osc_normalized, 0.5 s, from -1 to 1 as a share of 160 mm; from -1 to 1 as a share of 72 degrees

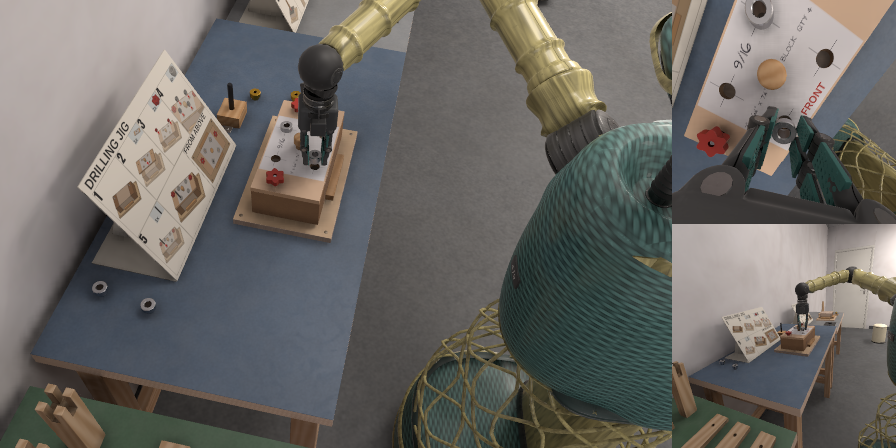R 601 -306 152, 0 0 -100, -99 -11 0, 27. Base. Camera 560 635 1115, -2 -61 -79, -99 -7 7

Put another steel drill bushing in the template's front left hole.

[0.001, 0.010, -0.003, 0.000, 0.000, 0.000, 0.68, 0.000, 0.000, 0.000]
